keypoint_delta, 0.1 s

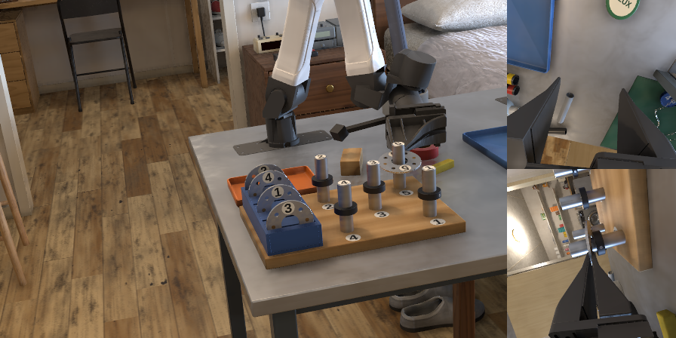R 192 440 1206, -2 17 -98, 0 99 17, 2. L 593 383 1319, -7 100 0, 97 7 24, 75. Camera 509, -4 35 94, 99 10 0

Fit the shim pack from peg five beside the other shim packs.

R500500500500504501499495499
